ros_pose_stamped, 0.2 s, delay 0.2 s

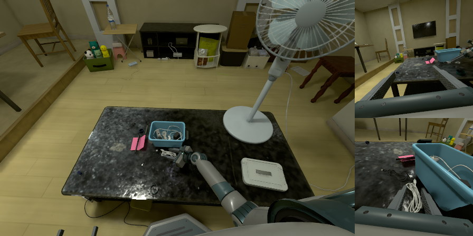R 600 -71 17, 60 56 -57, 69 -73 0, 49. L 274 366 140, 98 -16 -7, -16 -99 1, 128. Base. Head -14 49. Camera 127 -18 908, 64 -16 -75, -24 -97 0
right_pose: {position: {x: 0.5995, y: -0.0714, z: 0.0169}, orientation: {x: -0.824, y: -0.328, z: -0.430, w: 0.171}}
right_gripper: {position: 0.0486}
left_pose: {position: {x: 0.2737, y: 0.3663, z: 0.1401}, orientation: {x: 0.730, y: -0.056, z: 0.679, w: 0.060}}
left_gripper: {position: 0.1280}
base: {forward: 0.0000, left: 0.0000, turn_left: 0.000}
head: {pan: -0.242, tilt: 0.850}

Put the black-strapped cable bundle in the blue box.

right_pose: {position: {x: 0.6006, y: -0.0709, z: 0.0142}, orientation: {x: -0.824, y: -0.329, z: -0.428, w: 0.169}}
right_gripper: {position: 0.0000}
left_pose: {position: {x: 0.2735, y: 0.3663, z: 0.1402}, orientation: {x: 0.729, y: -0.056, z: 0.679, w: 0.060}}
